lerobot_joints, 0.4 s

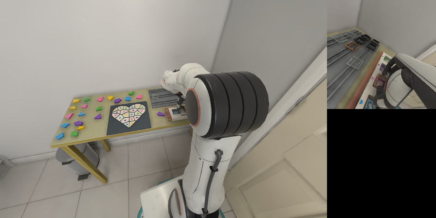R joints 11 5 116 -64 71 91, 519 -225 38, 8 -2 -100, -13 -99 1, 24, tips 24 35 154, 24 99 156, 9 62 97, -14 59 86, -30 57 78. Torso joints 332. Base. Camera 18 128 603, 68 -25 -69, -34 -94 0
{"j1.pos": 11.1, "j2.pos": 4.8, "j3.pos": 115.9, "j4.pos": -63.5, "j5.pos": 70.9, "j6.pos": 91.4, "grip.pos": 18, "thumb_x.pos": 24.0, "thumb_y.pos": 35.0, "thumb_z.pos": 154.4, "index_x.pos": 23.5, "index_y.pos": 98.6, "index_z.pos": 156.5, "middle_x.pos": 9.0, "middle_y.pos": 62.0, "middle_z.pos": 97.3, "ring_x.pos": -13.8, "ring_y.pos": 58.6, "ring_z.pos": 86.4, "little_x.pos": -30.0, "little_y.pos": 57.2, "little_z.pos": 78.0, "t1.pos": 331.9, "forward.pos": 0.0, "left.pos": 0.0, "turn_left.pos": 0.0}

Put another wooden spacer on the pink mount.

{"j1.pos": 11.1, "j2.pos": 5.2, "j3.pos": 116.5, "j4.pos": -63.6, "j5.pos": 70.0, "j6.pos": 92.5, "grip.pos": 7, "thumb_x.pos": 24.1, "thumb_y.pos": 37.6, "thumb_z.pos": 153.5, "index_x.pos": 24.3, "index_y.pos": 96.3, "index_z.pos": 155.4, "middle_x.pos": 9.0, "middle_y.pos": 62.1, "middle_z.pos": 97.6, "ring_x.pos": -14.0, "ring_y.pos": 58.5, "ring_z.pos": 86.6, "little_x.pos": -29.5, "little_y.pos": 57.1, "little_z.pos": 77.8, "t1.pos": 331.9, "forward.pos": 0.0, "left.pos": 0.0, "turn_left.pos": 0.0}
